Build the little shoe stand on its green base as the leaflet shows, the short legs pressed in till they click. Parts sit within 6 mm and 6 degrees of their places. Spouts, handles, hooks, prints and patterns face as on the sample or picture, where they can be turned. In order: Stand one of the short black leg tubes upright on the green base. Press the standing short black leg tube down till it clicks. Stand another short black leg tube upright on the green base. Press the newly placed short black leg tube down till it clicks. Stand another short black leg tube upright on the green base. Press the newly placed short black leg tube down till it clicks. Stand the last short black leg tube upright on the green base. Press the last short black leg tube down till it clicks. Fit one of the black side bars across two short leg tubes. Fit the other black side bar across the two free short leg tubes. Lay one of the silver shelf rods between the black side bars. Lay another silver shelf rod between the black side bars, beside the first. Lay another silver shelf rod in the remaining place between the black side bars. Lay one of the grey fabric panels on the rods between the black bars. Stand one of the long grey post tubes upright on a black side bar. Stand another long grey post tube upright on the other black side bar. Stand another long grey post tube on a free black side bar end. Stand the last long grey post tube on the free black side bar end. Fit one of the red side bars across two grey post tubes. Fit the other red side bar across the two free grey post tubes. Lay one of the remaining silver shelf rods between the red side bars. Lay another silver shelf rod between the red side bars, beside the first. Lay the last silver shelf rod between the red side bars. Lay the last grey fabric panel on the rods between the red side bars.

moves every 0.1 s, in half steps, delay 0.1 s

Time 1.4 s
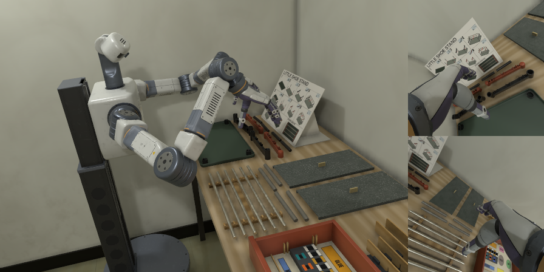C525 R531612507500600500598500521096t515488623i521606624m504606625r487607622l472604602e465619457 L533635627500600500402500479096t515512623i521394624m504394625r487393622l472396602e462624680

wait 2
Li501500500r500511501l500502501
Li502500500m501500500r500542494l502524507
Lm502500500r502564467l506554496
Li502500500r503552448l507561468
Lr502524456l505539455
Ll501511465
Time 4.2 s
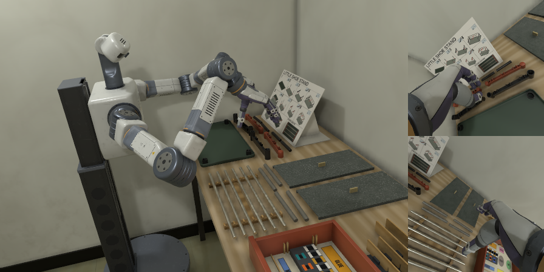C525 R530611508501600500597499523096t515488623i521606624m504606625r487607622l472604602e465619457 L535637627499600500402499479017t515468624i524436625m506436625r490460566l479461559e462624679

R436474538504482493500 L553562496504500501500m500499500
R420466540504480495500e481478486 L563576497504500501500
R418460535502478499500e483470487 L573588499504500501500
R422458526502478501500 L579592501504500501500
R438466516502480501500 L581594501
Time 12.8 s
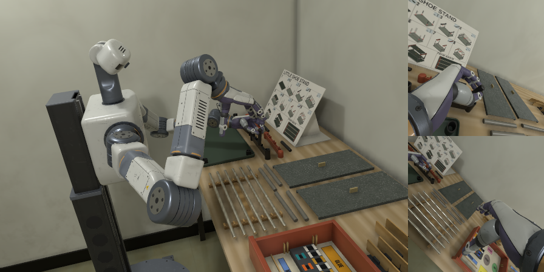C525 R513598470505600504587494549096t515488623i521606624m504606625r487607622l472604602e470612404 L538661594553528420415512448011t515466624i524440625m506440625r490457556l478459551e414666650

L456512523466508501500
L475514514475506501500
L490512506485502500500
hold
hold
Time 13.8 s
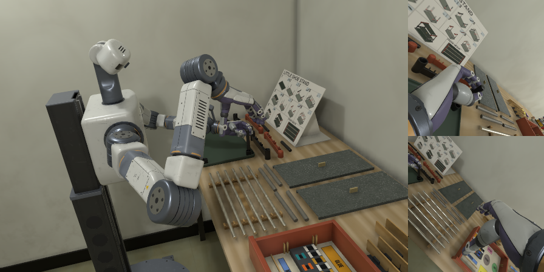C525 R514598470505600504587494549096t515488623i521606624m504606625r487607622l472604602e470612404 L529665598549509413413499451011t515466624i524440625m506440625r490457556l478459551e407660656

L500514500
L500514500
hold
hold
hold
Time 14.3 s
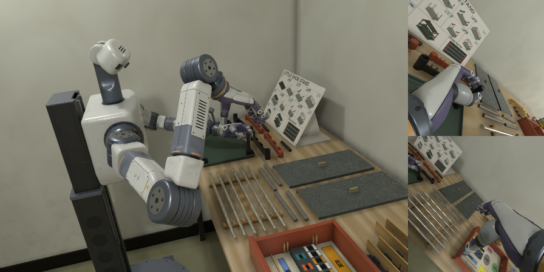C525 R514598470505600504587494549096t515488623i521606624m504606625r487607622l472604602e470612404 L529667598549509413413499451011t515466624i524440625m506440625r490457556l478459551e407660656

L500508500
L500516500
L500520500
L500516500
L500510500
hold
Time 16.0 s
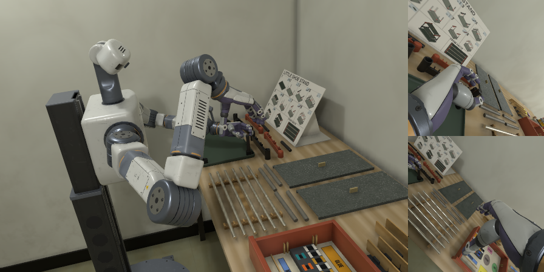C525 R513598470505600504587494549096t515488623i521606624m504606625r487607622l472604602e470612404 L527666600549511413413499451034t515478625i524429625m507428625r490459560l478460554e406656658

L505480504539508515500r500500502l500500502
L510480503545510517500r500500502
L513482499549510518500r500500502
L513482497553510519500r500500502l501500501
L514484494553510519500r500500502e555466503
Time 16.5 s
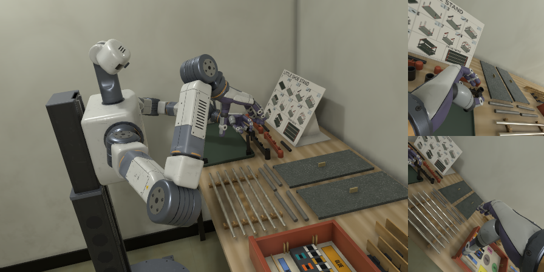C525 R513598470505600504587494549096t515488623i521606624m504606625r487607622l472604602e470612404 L529662602538548421409504458034t515478624i524429625m506429625r490460564l478460558e414642665

L517486490553512519500t500499500l501500501
L518488488553510519500
L518490486553510519500
L516492486553510519500
L517494484553510519500
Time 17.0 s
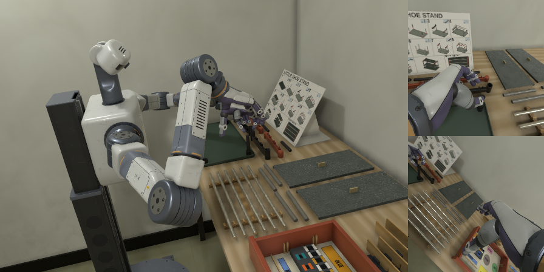C525 R514598470505600504587494549096t515488623i521606624m504606625r487607622l472604602e470612404 L532660601523580445406505468034t515478624i524429625m506429625r490460566l479460559e428637663

L515496483553508519500
L515498483551508518500
L512498485545506517500
L510500486540506513500
L505500489532504511500
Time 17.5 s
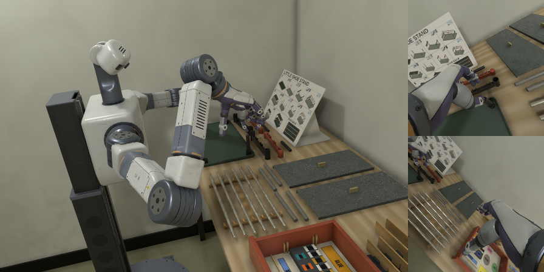C525 R514598470505600504587494549096t515488623i521606624m504606625r487607622l472604602e470612404 L535660598505599486403501477033t515477624i524429625m506429625r490460566l479460559e450631653

L504500493525504509500
hold
hold
hold
L499512502500500500500
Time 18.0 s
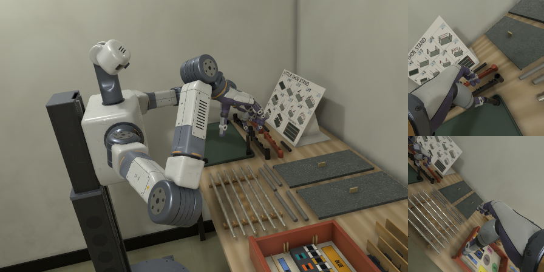C525 R514598470505600504587494549096t515488623i521606624m504606625r487607622l472604602e470612404 L536660597499600500402499479033t515477624i524429625m506429625r490460566l479460559e454629650

L498522499e495502503
L498526499
L500520500
L500522500
L499530502t500501500
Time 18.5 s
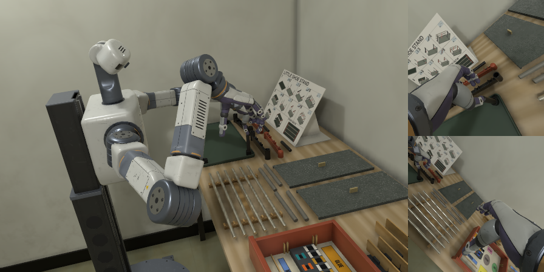C525 R513598470505600504587494549096t515488623i521606624m504606625r487607622l472604602e470612404 L536663597500600500402500479033t515477624i524429625m506429625r490460566l479460559e453630651

L501540502
L501550504
L501558504
L501566504t501502501
L501566504t501503502
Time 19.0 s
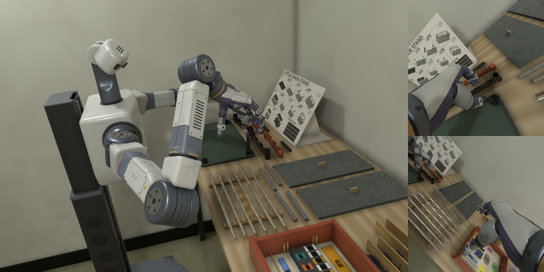C525 R512597469505600504587493549096t515488623i521606624m504606625r487607622l472604602e470612404 L535664597500600499402500479032t514476623i524429625m506429625r490460566l479460559e453631651

hold
L502566507t502504503
hold
Lt503505504
L503558505t502501502i500504500m500504500
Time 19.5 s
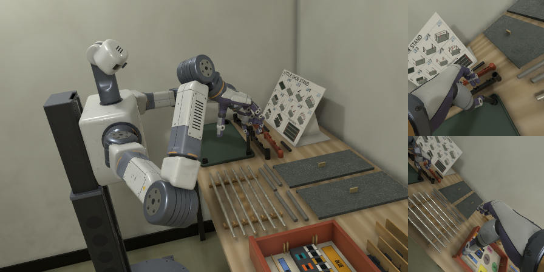C525 R512597469505600504587493549096t515488623i521606624m504606625r487607622l472604602e470612404 L535664597499600498402499479032t514476622i524429625m506429625r490460566l479460559e453631650

L501542504t501500502
L501528502502500499500t501500501
L500512500t501500501
L500496500501500496500t501499501
L500482500t501499500i500501500m500502499
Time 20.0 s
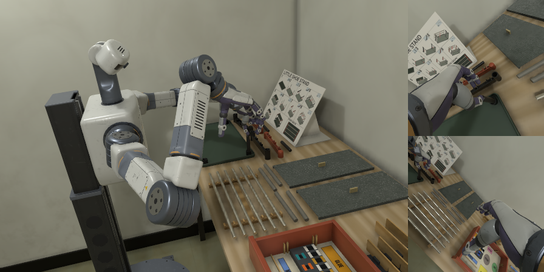C525 R513598470505600504587494549096t515488623i521606624m504606625r487607622l472604602e470612404 L535663597498600499402498479027t514475624i524433625m506433625r490460566l479460559e454631651

L514480502501498498500t502485496i499508498m499509497r500500498l500500498
L539494502503498503500t503472491i498515496m499514495r500500497
L569520505506500508500t500503501i500498501m500498501r500500501l500500501e544492462
L592542505507500506500t499512504m501492503r500500502e551498450
L606554508507500504500e554504440
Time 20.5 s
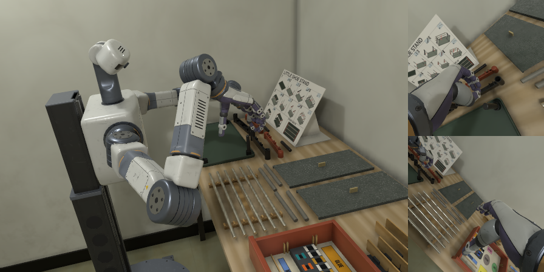C525 R513598470505600504587494549096t515488623i521606624m504606625r487607622l472604602e470612404 L544663598496600501402496479007t516462621i523439624m506439623r490460565l479461559e461629644

L612560508506500500500e557510429
L610558507507500498500m500499500
L600552507506500493500
L581546506504500493500
L563540505502500492500
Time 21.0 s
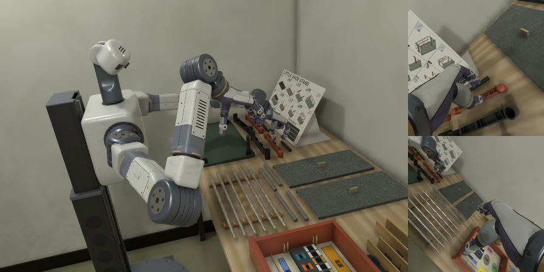C525 R513598470505600504587494549096t515488623i521606624m504606625r487607622l472604602e470612404 L568676600495600506402496479025t515473625i524433626m507433625r490460566l479461560e472631630

L541528503
L520514501501500496500
hold
hold
hold
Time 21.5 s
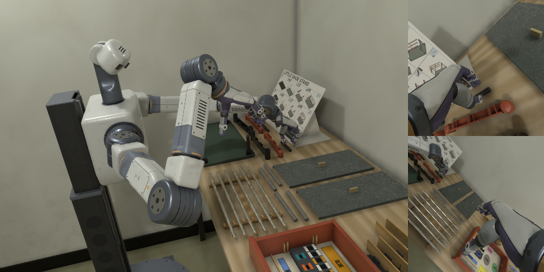C525 R514598470505600504587494549096t515488623i521606624m504606625r487607622l472604602e470612404 L577681601498600507402500479026t515474625i524433626m507433625r490460566l479461560e476632621

L500518500501498498500
L501534498
L499542498
L501534498
L500526500
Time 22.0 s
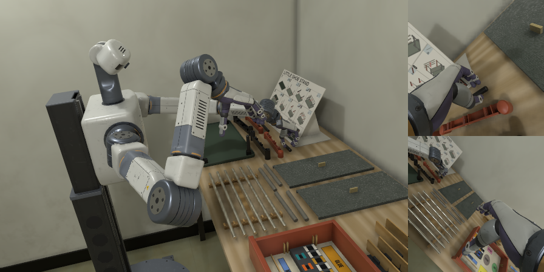C525 R513598470505600504587494549096t515488623i521606624m504606625r487607622l472604602e470612404 L577686601499600507402501478026t515474625i524433626m507433625r490460566l479461560e476635621

L500518500
L500510500
L500504500
hold
hold
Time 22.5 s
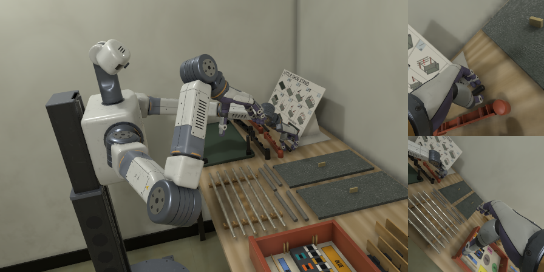C525 R513598470505600504587494549096t515488623i521606624m504606625r487607622l472604602e470612404 L577690601499600507402501478025t515474625i524433625m507433625r490460566l479461560e475636620

Lt500494500i500505500m500505500
hold
Lt500494500i500506500m500505500
Lt500494500i500506500m500505500
Lt500495500i500506500m500505500
Lt500499500i500507500m500501500
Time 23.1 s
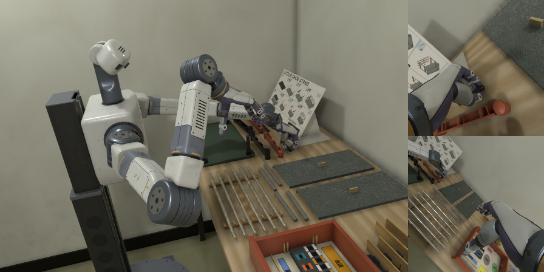C525 R513598470505600504587494549096t515488623i521606624m504606625r487607622l472604602e470612404 L577690601500600507403501478013t515467625i524439626m507439626r490460566l479461560e475636620

Lt501495498i499504499m500502499
Lt501488496i499506497m499505497r500500498l500500498
Lt502481493i498508496m499508496r500500497
Lt502481493i498510496l501500497
Lt502482494r500500497
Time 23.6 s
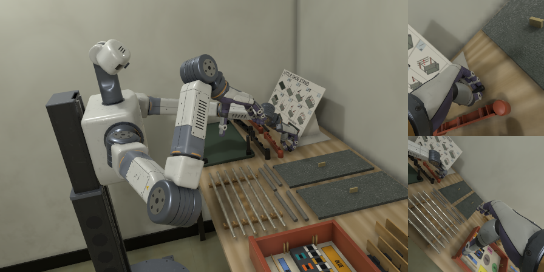C525 R513598470505600504587494549096t515488623i521606624m504606625r487607622l472604602e470612404 L577690601500600507403501478011t515466624i524440626m506440625r490460564l478460558e475636620

L498502501m500508497r500500497l501499498
L499494502l501500498
L500482500r500500497l500500498
L496460501493504502500
L486440505482510503500r500499497l500500498e489474539
